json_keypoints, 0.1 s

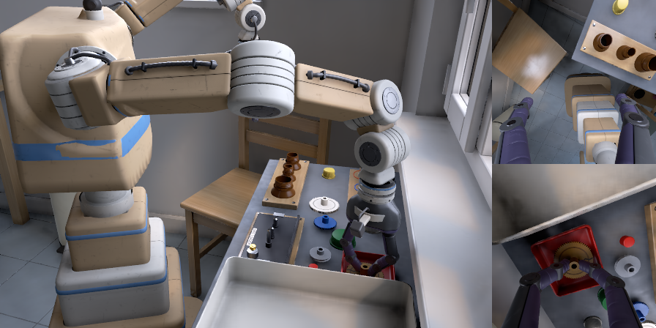R 497 -401 787, 0 0 -100, -68 73 0, 9, tips 0 -13 146, 0 13 146. L 386 135 923, 0 0 -100, 0 -100 0, 126, tips 0 75 146, 0 -74 147. Base. Camera 160 -1008 1311, 17 89 -43, 98 -19 0
{"right": {"points": [496.9, -400.7, 907.4, 506.9, -411.3, 787.4, 487.0, -389.9, 787.4], "thumb": [0.0, -13.1, 145.5], "index": [0.0, 12.7, 146.1]}, "left": {"points": [386.8, 134.9, 1042.6, 386.5, 62.1, 922.5, 386.4, 208.2, 922.8], "thumb": [0.0, 74.6, 146.0], "index": [0.0, -74.0, 146.6]}, "base": [0.0, 0.0, 0.000]}

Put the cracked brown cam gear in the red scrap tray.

{"right": {"points": [496.8, -400.9, 907.7, 503.8, -408.2, 787.7, 490.2, -393.5, 787.7], "thumb": [0.0, -4.1, 142.5], "index": [0.0, -2.2, 140.1]}, "left": {"points": [386.9, 135.0, 1042.5, 386.8, 62.1, 922.4, 386.7, 208.2, 922.6]}, "base": [0.2, 0.0, 0.000]}
